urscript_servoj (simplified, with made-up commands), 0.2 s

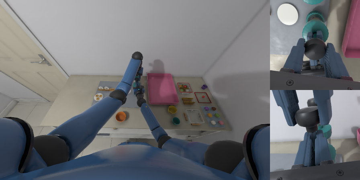R joints -26 7 83 -79 -16 -101, 659 -1 183, 98 18 -4, 18 -98 1, 9. L joints -20 51 58 0 -110 -168, 657 -1 231, 0 0 -100, -15 -99 0, 37. Torso joints 718. Base. Camera 103 2 834, 58 2 -81, 3 -100 0
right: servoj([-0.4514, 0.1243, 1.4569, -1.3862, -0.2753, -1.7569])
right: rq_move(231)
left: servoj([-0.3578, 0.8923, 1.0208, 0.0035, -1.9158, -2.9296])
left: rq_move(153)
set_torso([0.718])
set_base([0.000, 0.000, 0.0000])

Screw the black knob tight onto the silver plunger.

right: servoj([-0.4507, 0.1235, 1.4569, -1.3946, -0.2740, -1.7452])
right: rq_move(255)
left: servoj([-0.3576, 0.8935, 1.0172, 0.0036, -1.9137, -2.9298])
left: rq_move(179)
set_base([0.000, 0.000, -0.0002])
